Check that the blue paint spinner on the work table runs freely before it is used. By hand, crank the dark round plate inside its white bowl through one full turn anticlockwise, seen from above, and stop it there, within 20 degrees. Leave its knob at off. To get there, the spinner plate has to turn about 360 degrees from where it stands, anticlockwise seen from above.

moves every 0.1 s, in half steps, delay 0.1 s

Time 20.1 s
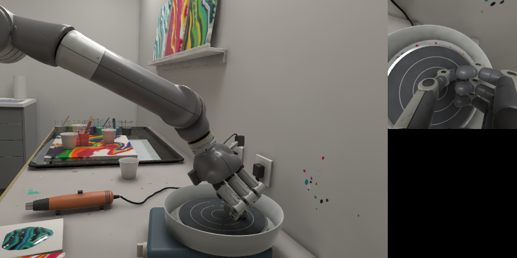C509 R533571406553584508543481412000t500502675i530514632m500515632r470514632e403481392

R472504558t500495503
R458504547t500494503
R448506533t500494503e468462512
R439506514t500494502
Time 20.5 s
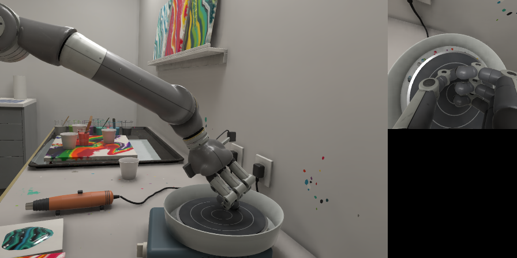C509 R527571419554584509543481412000t500501676i530514632m500515632r470514632e398476399

R437508497
R439510482
R448510466
R459508454t500498501
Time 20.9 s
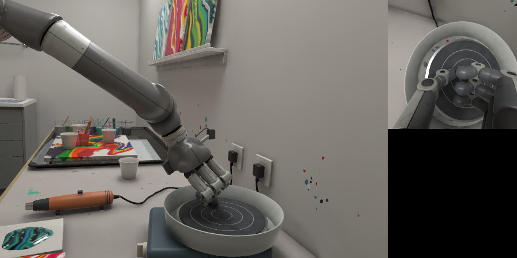C509 R516571419554583509543481412000t500499676i530514632m500515632r470514632e391468399

R472508448
R485508453
R494508462t500498502
R496506475
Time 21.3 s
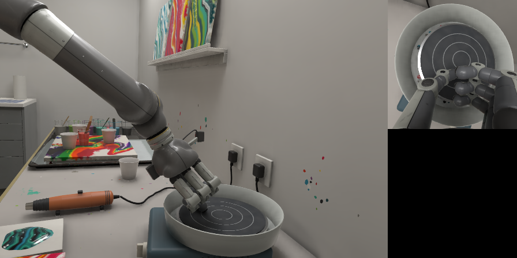C509 R509571408554584508543481412000t500500676i530514632m500515632r470514632e388463391

R497506485
hold
hold
hold
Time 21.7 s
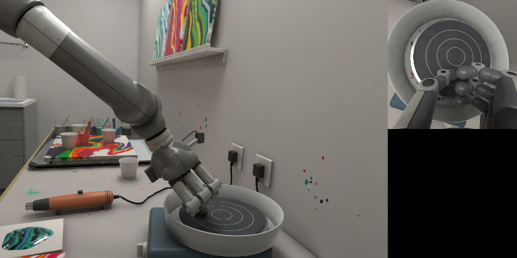C509 R509571406554584509543481412000t500501676i530514632m500515632r470514632e388462390

R497494498t500496502
R497478498
R500448500t500498501
R500424500t500501499
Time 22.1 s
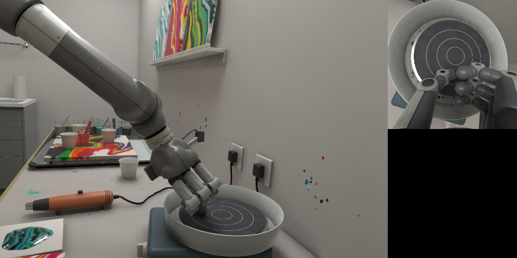C509 R509569405553584508543481412000t500498677i530514632m500515632r470514632e387462390

R494406499t500502498
R488402498
R483412497
R480434498
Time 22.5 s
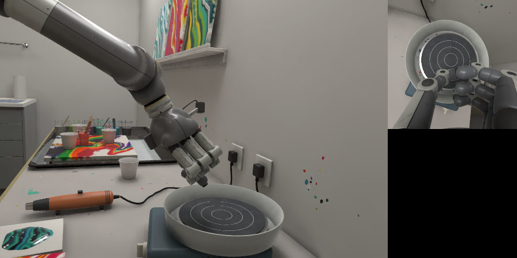C509 R507547405554584509543481412000t500500676i530514632m500515632r470514632e377454390

R489464499
R497488498
hold
hold
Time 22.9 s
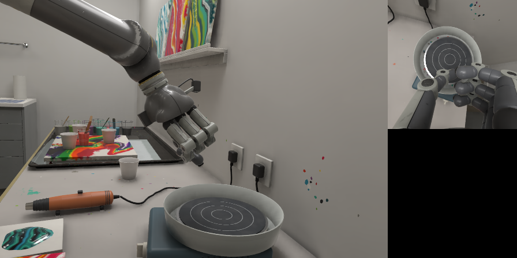C509 R505540405553584508543481412000t500500676i530514632m500515632r470514632e374452389

Rt500500501i500500501m500500501r500500501
Rt500487506i500504514m500504514r500504514
Rt500457510i500524537m500524537r500524537
Rt500431505i500556544m500555544r500556544
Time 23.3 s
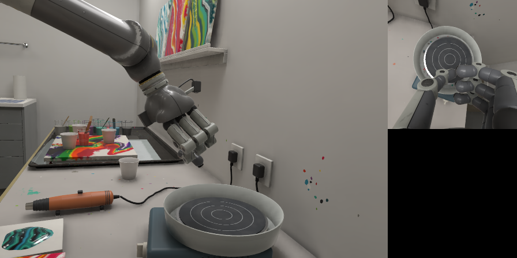C509 R505541405553584508543481412001t500493679i530517642m500517642r470517642e375452389

Rt500430498i500566528m500566528r500566528
Rt500450493i500546508m500545508r500546508
Rt500467490i500519499m500519499r500519499
Rt500482493i500509498m500509498r500509498
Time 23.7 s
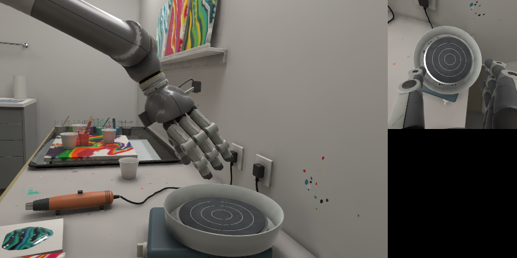C509 R505540405553584508543481412144t500417680i530584679m500584679r470584679e375452389

Ri500506499r500506499
hold
hold
Rm500501500
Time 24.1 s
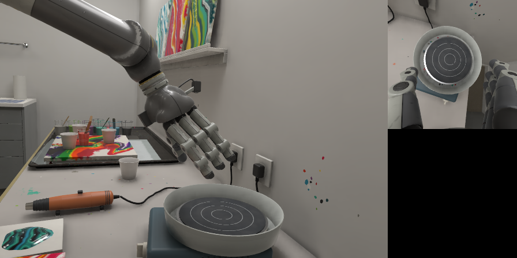C509 R505540405553584508543481412152t500408676i530591678m500590678r470591678e375452389

hold
hold
hold
hold
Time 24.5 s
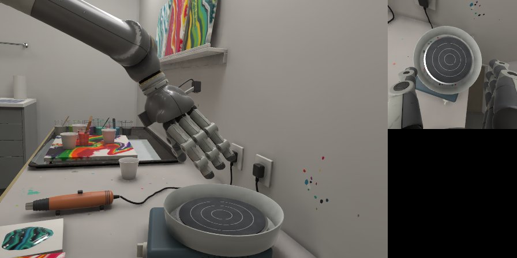C509 R505541405553584508543481412152t500407676i530591678m500591678r470591678e375452389

hold
hold
hold
hold
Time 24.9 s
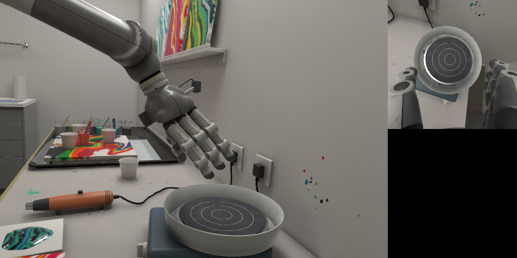C509 R505541405553584508543481412152t500407676i530591678m500591678r470591678e375452389

done
